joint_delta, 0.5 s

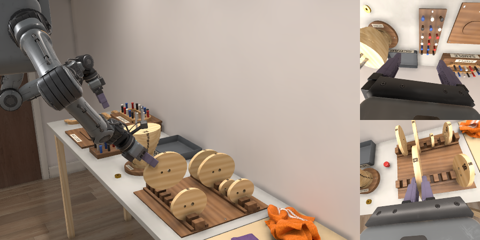R joints 20 72 -80 119 18 -36 -112, 397 -296 178, 69 14 -71, 17 -98 -3, 13. L joints -23 1 2 137 33 -94 -33, 336 301 260, 34 0 -94, 0 100 0, 94. Torso joints 610. Base. Camera 7 -1783 818, 30 90 -30, 94 -33 -4

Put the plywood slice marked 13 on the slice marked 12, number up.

R552648571624343632766487 L500500500500500500501500 B500500500
